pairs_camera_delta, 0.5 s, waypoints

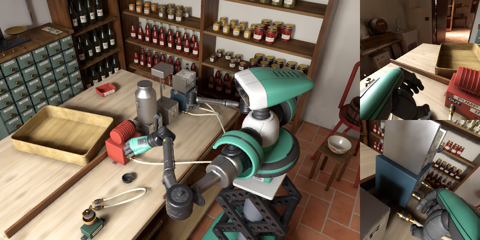R 59 -73 1948, -20 63 75, 42 -64 64, 32, tips 15 23 124, 21 70 126, 4 70 125, -12 71 122, -28 72 109. L -212 129 1418, -28 38 88, 94 -7 33, 32, tips 15 -23 125, 21 -70 125, 4 -70 125, -12 -70 122, -27 -73 109. Base. Camera 1192, 0 -79 -61

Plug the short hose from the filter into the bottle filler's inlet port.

R: position x=-8 y=+2 z=+8 grip=-1 thumb thumb_x=+0 thumb_y=+0 thumb_z=+0 index index_x=+0 index_y=+0 index_z=+0 middle middle_x=+0 middle_y=+0 middle_z=+0 ring ring_x=+0 ring_y=+0 ring_z=+0 little little_x=+1 little_y=+0 little_z=+0 | L: position x=+0 y=+0 z=+0 grip=+1 thumb thumb_x=+0 thumb_y=+0 thumb_z=+0 index index_x=+0 index_y=+0 index_z=+0 middle middle_x=+0 middle_y=+0 middle_z=+0 little little_x=+0 little_y=+0 little_z=+0 | base forward=+0 left=+0 turn_left=+0.0
